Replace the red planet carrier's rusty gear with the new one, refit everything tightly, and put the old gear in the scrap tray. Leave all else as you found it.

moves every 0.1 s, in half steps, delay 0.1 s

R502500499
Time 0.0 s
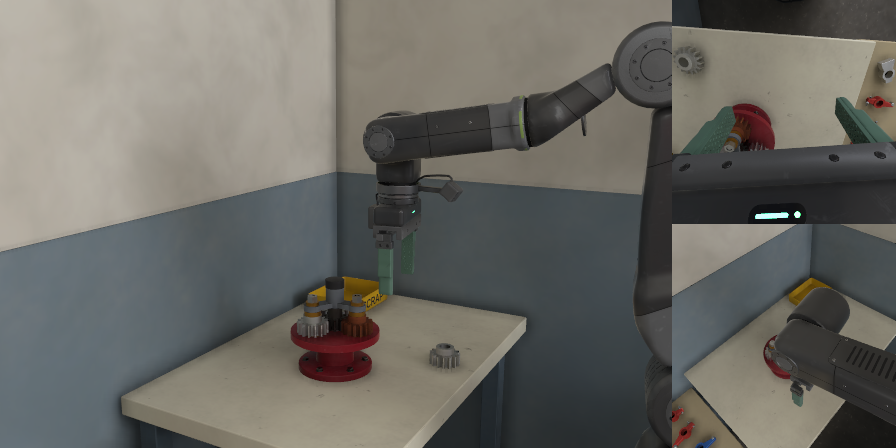C512 R523584517500600500463500407110e598500469

B503496500
B509486500
B517473500
B524462500
B528456500
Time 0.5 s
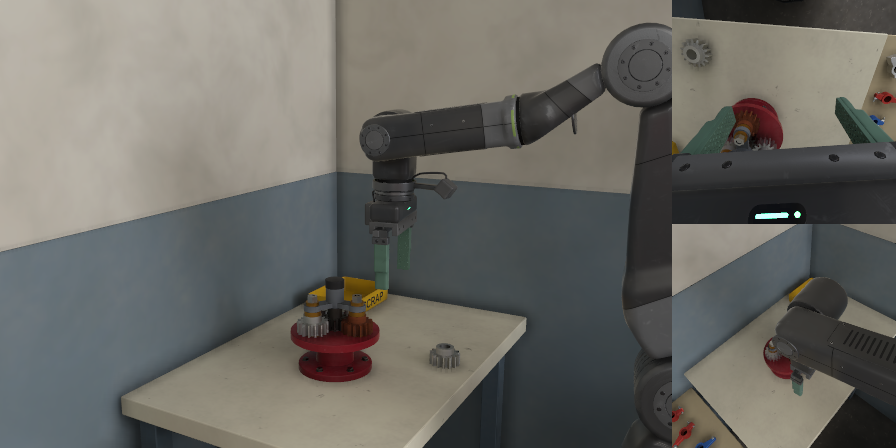C512 R521584529500600500463500407110e595500482

B529456499
B526460499
B521467500
B514478500
hold
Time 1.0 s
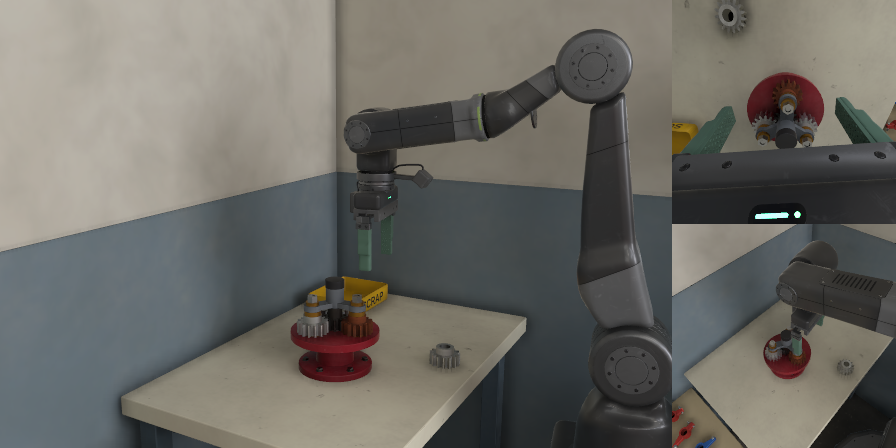C512 R516584555500600500463500407110e591500505

hold
hold
hold
R499500503
hold
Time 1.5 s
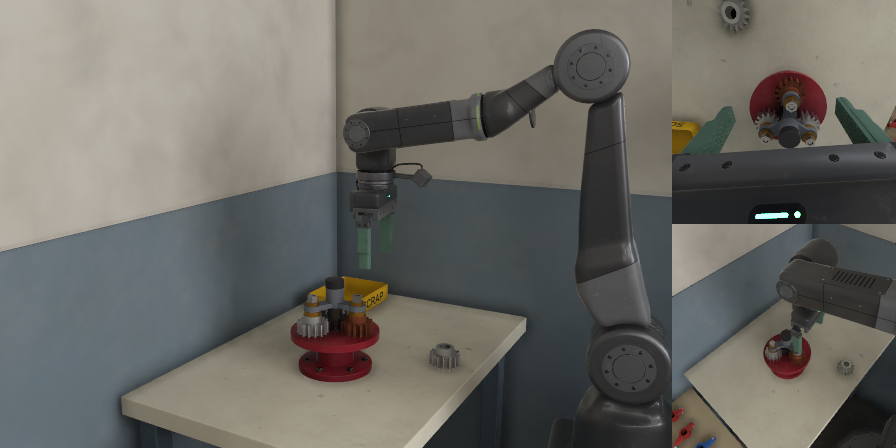C512 R516584553500600500463500407110e591500505

hold
hold
R487492504500504500472
R468484510500506500500
R445474517500510500500
R429466522500516500500
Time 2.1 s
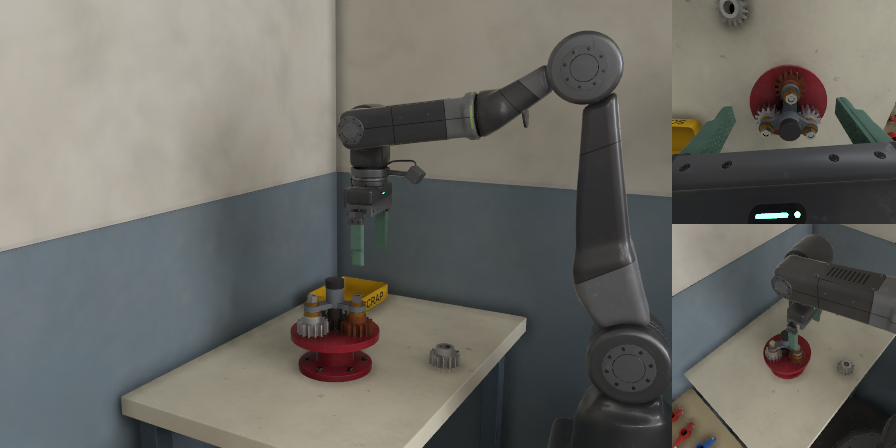C512 R511582555500600500460500408110e585501507

R439470519500514500500
R460480512501508502500
R483488505501504502500
hold
hold
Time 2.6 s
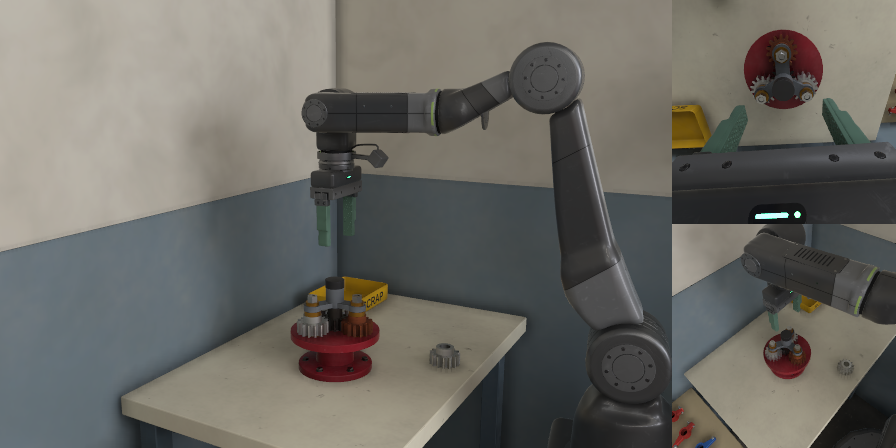C512 R499576559500600500452500412082e577504510

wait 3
R504498499
hold
R503498497
hold
hold
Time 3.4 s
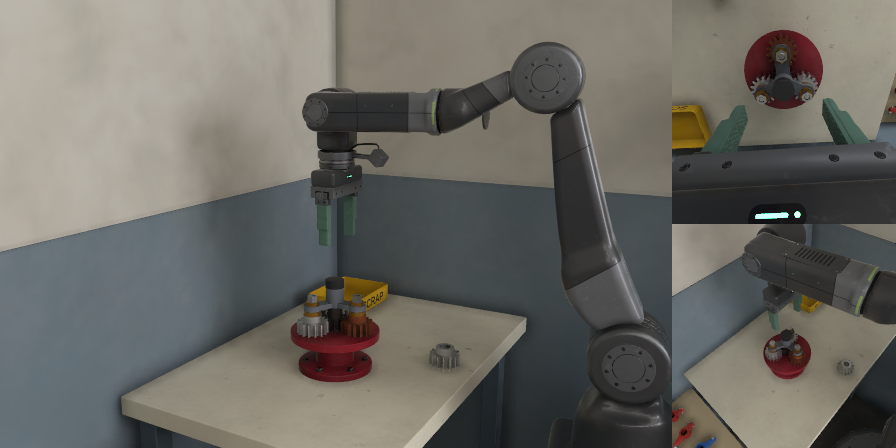C512 R499576558500600500452500412082e577504510

hold
R501514502500500500465
R497530505
R495546506
R495558506
R499566503
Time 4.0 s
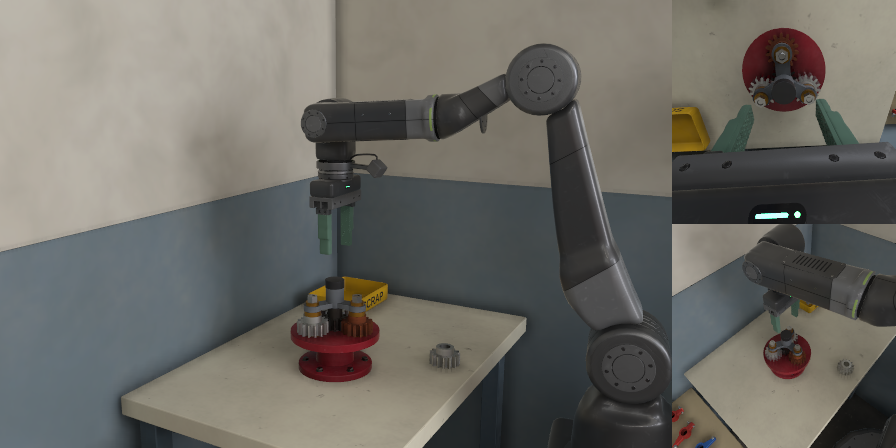C512 R498586560500600500452500412047e574505512

R500566500
R502550499
R502530499
R501512497
R501502497
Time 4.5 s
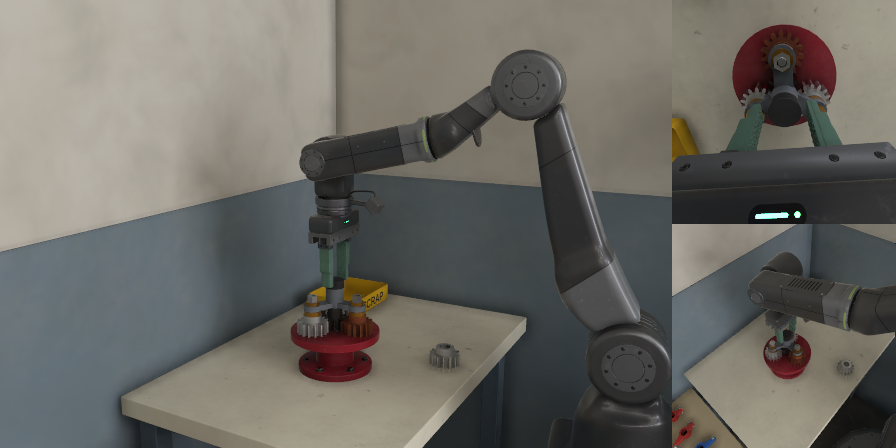C512 R498598560500600500452500412047e571506513

hold
R502500499500500500460
R502500499500500500460
R502498499500500500460
hold
R504498499500500500460
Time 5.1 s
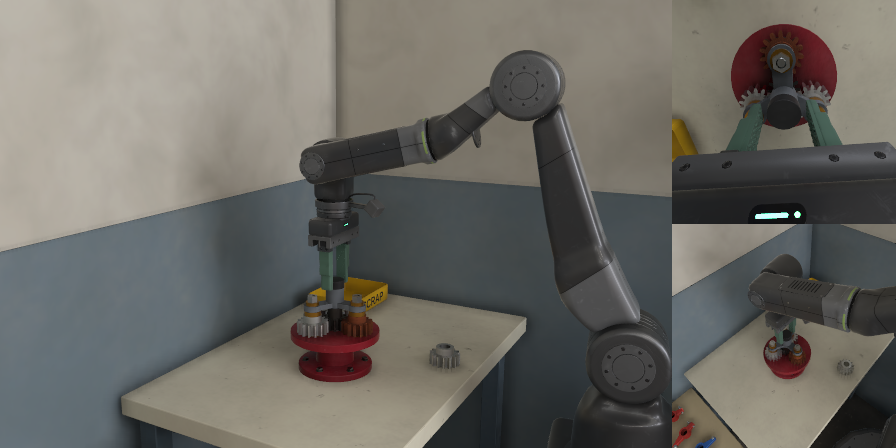C512 R498598560500600500452500412036e571506513

hold
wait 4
R502490499
R502482499
R502474499
R504468499
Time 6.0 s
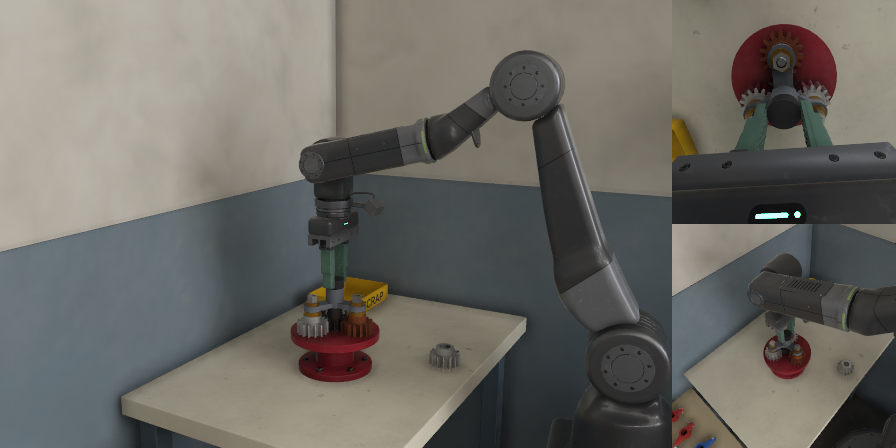C512 R498595560500600500452500412035e572506513

R502486499
hold
hold
hold
R507496508
R515492522
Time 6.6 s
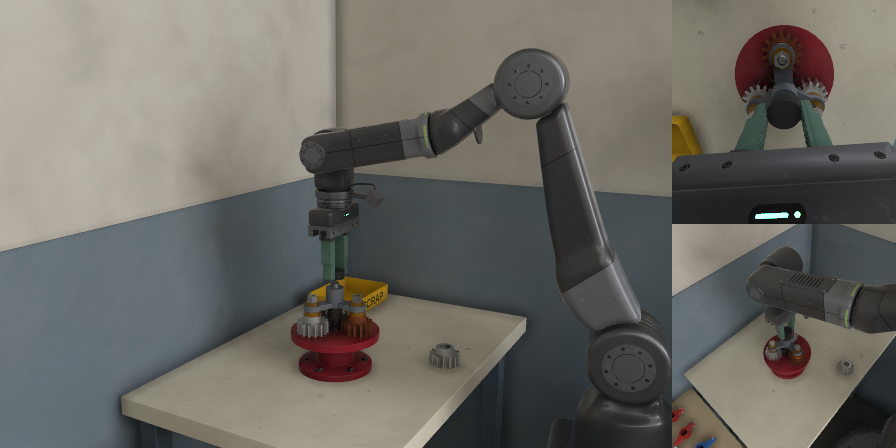C512 R498593560500600500452500412035e572506513

R529492547
R542496569
R551498583
R554502586
R551518585
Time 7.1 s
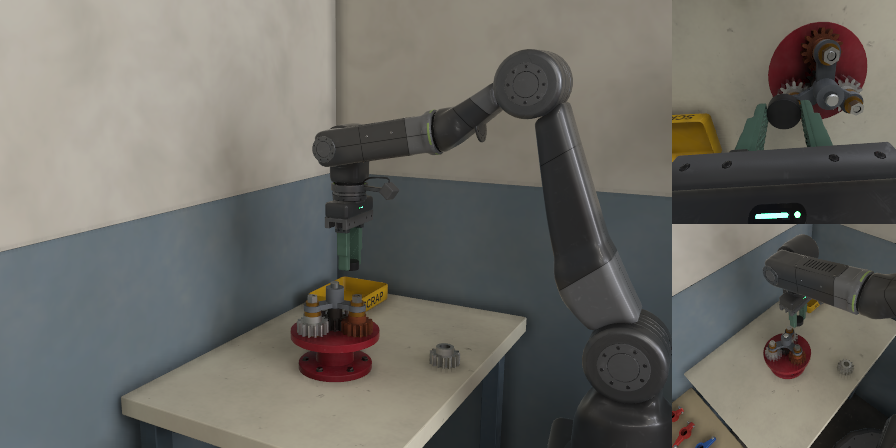C512 R509593580500600499452499412035e574506520

R547538578
R535564560
R525584540
R515598522
R509600510
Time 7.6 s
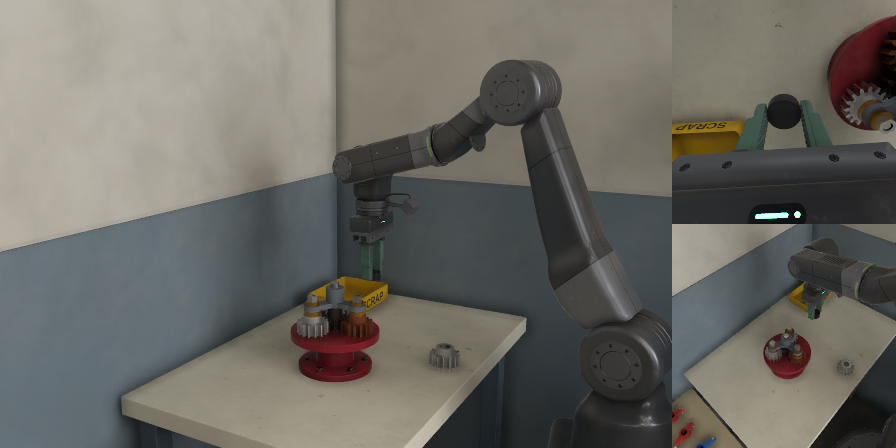C512 R517609594500600499452500412035e569511531

R505598503
R502590499
R499570498
R501548496
R501530497
